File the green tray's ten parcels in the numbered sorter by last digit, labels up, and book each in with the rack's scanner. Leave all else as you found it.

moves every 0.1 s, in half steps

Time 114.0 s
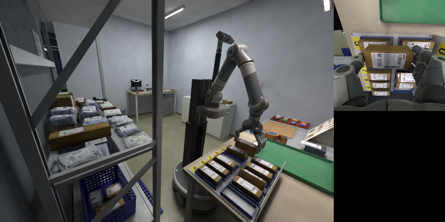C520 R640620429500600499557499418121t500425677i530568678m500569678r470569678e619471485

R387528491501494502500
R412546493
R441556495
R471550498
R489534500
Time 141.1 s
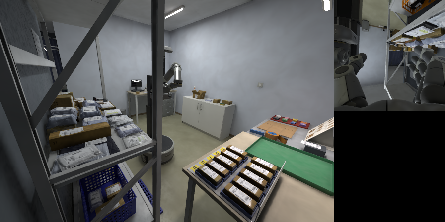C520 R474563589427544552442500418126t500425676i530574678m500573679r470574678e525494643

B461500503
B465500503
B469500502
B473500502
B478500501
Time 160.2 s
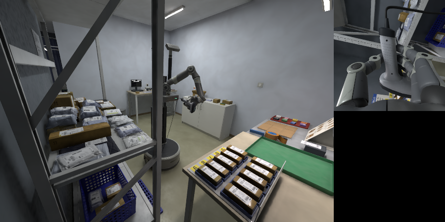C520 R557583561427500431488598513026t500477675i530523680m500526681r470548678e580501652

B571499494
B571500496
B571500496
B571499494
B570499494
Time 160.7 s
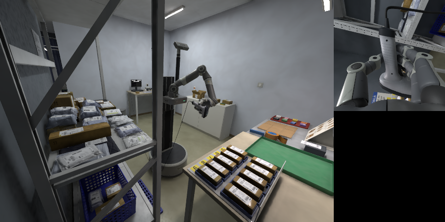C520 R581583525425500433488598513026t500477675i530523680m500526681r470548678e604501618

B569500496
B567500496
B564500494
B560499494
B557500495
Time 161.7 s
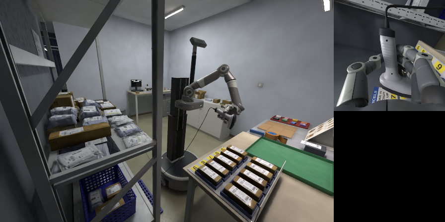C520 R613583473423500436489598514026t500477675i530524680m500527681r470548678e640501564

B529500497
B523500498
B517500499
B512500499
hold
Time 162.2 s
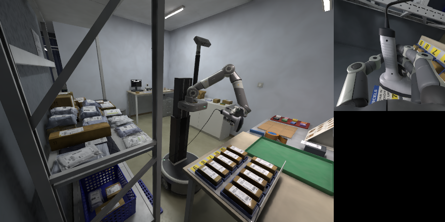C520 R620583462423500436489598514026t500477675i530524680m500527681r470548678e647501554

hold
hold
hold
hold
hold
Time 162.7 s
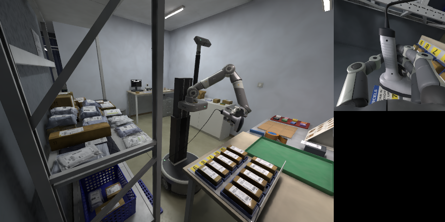C520 R620583461423500436489598514026t500477675i530524680m500527681r470548678e647501554

hold
hold
hold
R502514479500504500500t500498501i500494498m500493498r500498500
R503530462500506500500r500489500
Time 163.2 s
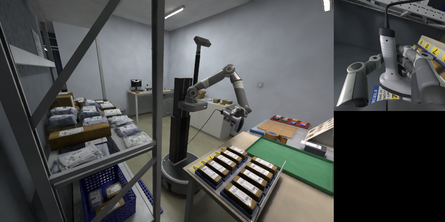C520 R620584460422500437489598514027t500477675i530524680m500527681r470548678e648503552

R505534456500506500500r500488500
R504526465500504500500m500494498r500488500
R501512482499502498500
Rt500512496i500491497m500490497r500498500
Rt500523491i500486495m500485495r500496499
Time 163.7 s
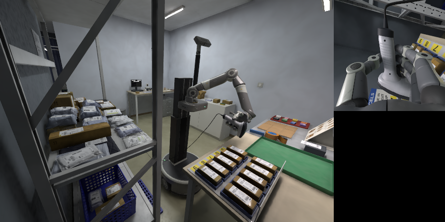C520 R621590453420500440490599514028t500473676i530521679m500524679r470536678e651510546

Rt500531486i500482493m500481493r500491497
Rt500529487i500482493m500480493r500490497
R500500500i500480492m500479492r500491498
Rt500511496i500491498m500490497r500491499
Rt500505499i500497501m500491498r500495500
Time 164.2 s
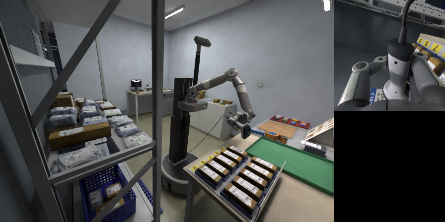C520 R621590453420500440490599514000t500496668i530503672m500512675r470526675e651510546

Rt500502501i500501503m500492499r500499501
Rt500484507i500517505m500507502r500493503
Rm500508502r500492503
R500500500t500486505m500509502r500490502
Rm500503501
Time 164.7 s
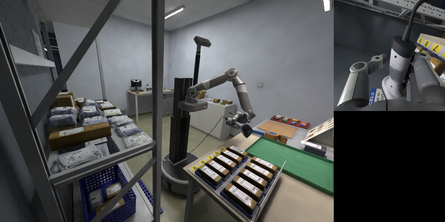C520 R621590453420500440490598514013t500483675i530517678m500519678r470519679e651510546

Rr500495500
hold
Rm500499499
Rr500499499
Rr500500499
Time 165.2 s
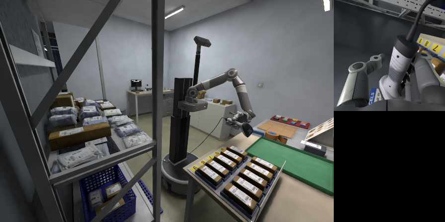C520 R621590453420500440490598514016t500480675i530519678m500519678r470515679e651510546

Rr500501499
hold
Rr500501499
hold
Rr500501499
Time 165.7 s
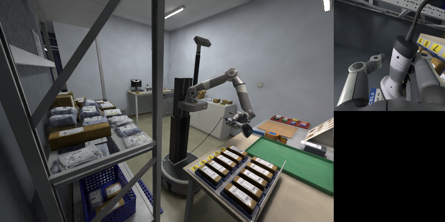C520 R621590453420500440490598514016t500480675i530519678m500519678r470517678e651510546

Rr500501500
hold
hold
hold
hold
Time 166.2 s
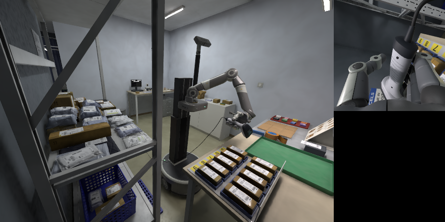C520 R621590453420500440490598514016t500480675i530519678m500519678r470519678e651510546

hold
Rr500499500
hold
hold
Rr500498500
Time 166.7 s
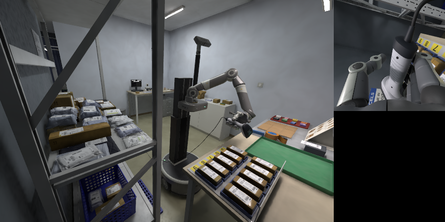C520 R621590453420500440490598514016t500480675i530519678m500519678r470519678e651510546

hold
hold
Rr500498500
hold
hold
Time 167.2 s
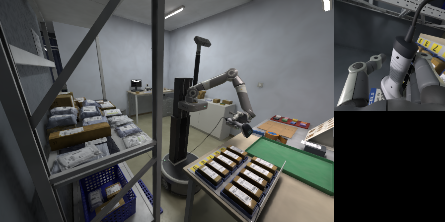C520 R621590453420500440490598514016t500480675i530519678m500519678r470519678e651510546

hold
hold
hold
hold
hold
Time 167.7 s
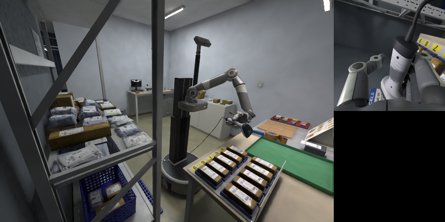C520 R621590453420500440490598514016t500480675i530519678m500519678r470518678e651510546

hold
hold
Rt500508500
Rt500525488
Rt500527486
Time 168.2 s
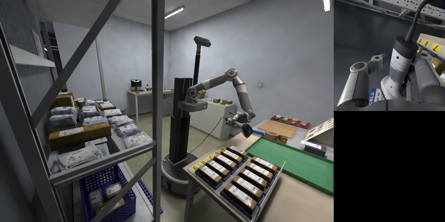C520 R621590453420500440490598514009t500486674i530519678m500519678r470518678e651510546

Rt500526484
Rt500518488
Rm500499500
hold
hold
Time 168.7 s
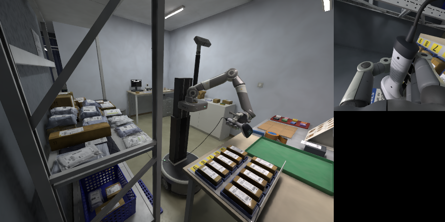C520 R621590453420500440490598514000t500511660i530519678m500523679r470518678e651510546

Rt500504497
Rt500503497
Rt500503495
Rt500502496
hold
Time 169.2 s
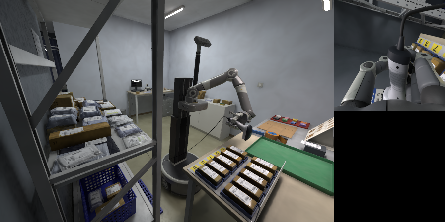C520 R621590453420500440490598514000t500514655i530519678m500524679r470518678e651510546

Rt500502496
R500498500500500500500t500511490
Rt500511489
Rt500510489
Rt500507491
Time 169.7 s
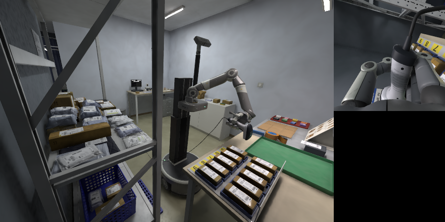C520 R621590453420500440489598514000t500521648i530519678m500523679r470518678e651510547

Rt500506492
Rt500505492
Rt500504493
Rt500503494
Rt500503494
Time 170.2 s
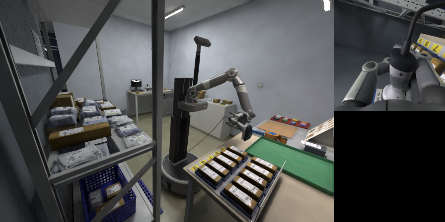C520 R621590453420500440489598514000t500523644i530519678m500525679r470518678e651510547

Rt500503494
Rt500503493
hold
Rt500504493
Rt500504492
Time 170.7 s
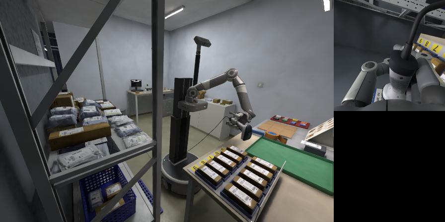C520 R621590453420500440489598514000t500524640i530519678m500524679r470518678e651510547

Rt500504493
Rt500503495
Rt500503495
Rt500503493
Rt500502494
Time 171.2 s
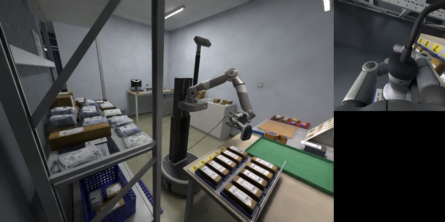C520 R621590453420500440489598514000t500524637i530519678m500524679r470518678e651510547

Rt500502494
Rt500502495
hold
Rt500502497
Rt500503498i500484494r500484494
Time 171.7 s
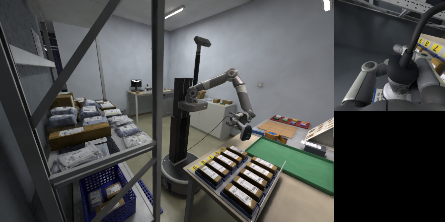C520 R621590453420500440489598514000t500525635i530519678m500524679r470518678e651510547

hold
Rt500503499i500485493
Rt500502500i500485492r500493496
Rt500502501i500486492r500493497
Rt500502502i500486491r500492496
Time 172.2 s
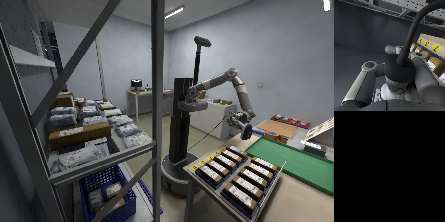C520 R621590453420500440489598514000t500526636i530498669m500525679r470503672e651510547

Ri500487491r500492496
Rt500502503i500489491r500492495
Ri500488490r500493496
Rt500502500i500495493r500493495
Rt500501498i500498495r500493495
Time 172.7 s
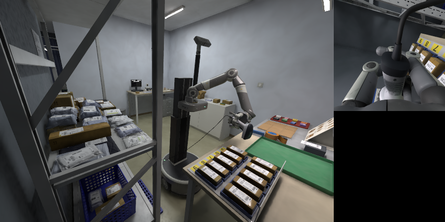C520 R621590453420500440489598514000t500527638i530479654m500527680r470493666e651510547

Rt500501495i500501497r500493495
Rt500501495i500500496r500493495
Rt500501495i500499496r500493495
Ri500499495r500493494
Rt500502497i500499495r500494495
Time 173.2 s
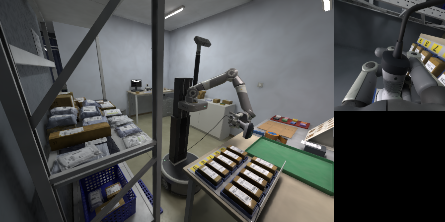C520 R621590453420500440489598514000t500526636i530478648m500525679r470485659e651510547

Rt500502498i500499495
Rt500502499i500499495
Rt500502500i500499495
Rt500502498i500499495
Rt500502496i500500495r500497498
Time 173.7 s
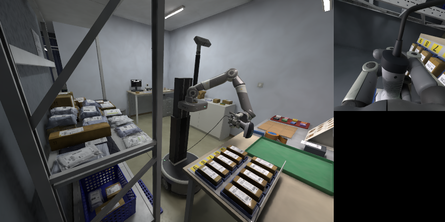C520 R621590453420500440489598514000t500526637i530477640m500525679r470482657e651510547

Ri500500495r500495495
Ri500500496r500494494
Rr500493494
Rt500502498r500495495
Rt500502499
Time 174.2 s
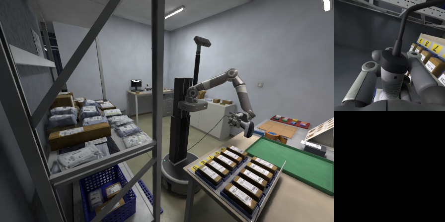C520 R621590453420500440489598514000t500526635i530477634m500525679r470476652e651510547

Rt500502500r500497496
Rt500502501r500497497
Rt500502500
Rt500501497r500497498
Rt500501495r500496495
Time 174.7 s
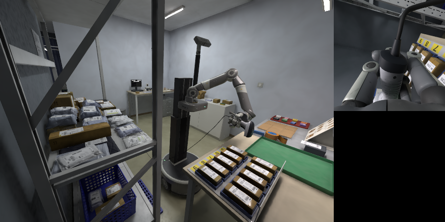C520 R621590453420500440489598514000t500526636i530477634m500525679r470473648e651510547

Rr500495494
Rt500502497r500495493
Rt500502498
Rt500502499r500497496
Rt500502500
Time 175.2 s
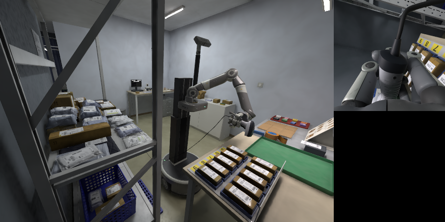C520 R621590453420500440489598514000t500526635i530477634m500524679r470468641e651510547

Rr500497496
Rt500501496r500496495
R500500500r500495493
R504500498497500497500t500501495
R510500498493500494500
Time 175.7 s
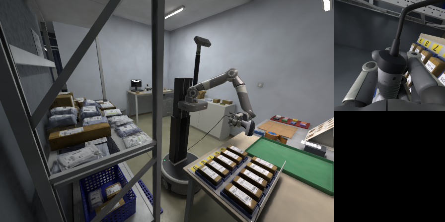C520 R622590452420499440490599513000t500525634i530477634m500524679r470464635e652511546

R515502495492500492500r500499498
R519502494489500490500t500502498
R523504492484500488500
R531506491483500486500t500502499
R536508488482500484500
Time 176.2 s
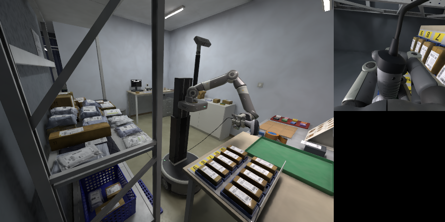C520 R628591451420500440500600500000t500525634i530477634m500523679r470463634e653514546

R538510488483500481500t500501496
R540512487484500479500t500501495
R546516484485498476500
R550520485487496475500
R552524484491496475500
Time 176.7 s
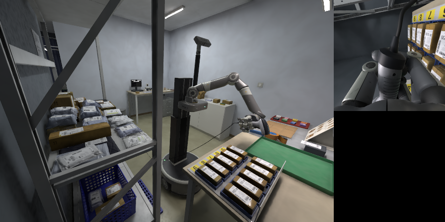C520 R640596447421507439520597485000t500525631i530477634m500522679r470463634e655519544

R553526481494496476500t500501498
R555530480497494477500t500502499
R556534482501492478500t500502500
R556534482505492481500t500502501
R556536482508492483500
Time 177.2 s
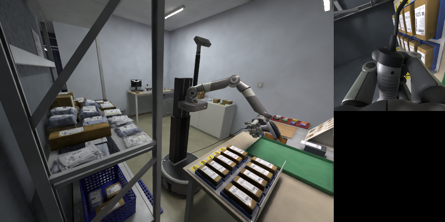C520 R656605442427521435539591485000t500525632i530477634m500522679r470463634e656525540

R557540481510492483500t500501497
R554540483512492482500
R552542484512492484500t500500495
R550542485511492484500t500500495
R548542485511492484500
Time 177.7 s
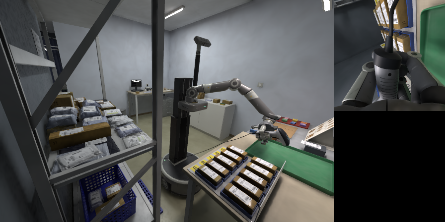C520 R670616437434536434551586495000t500525630i530477634m500522679r470463634e656532534

R545538489511492486500t500499495
R539536489510492487500t500499495
R537534490508494488500t500500495
R531530491508494488500t500501498
R525526493506496489500t500502501
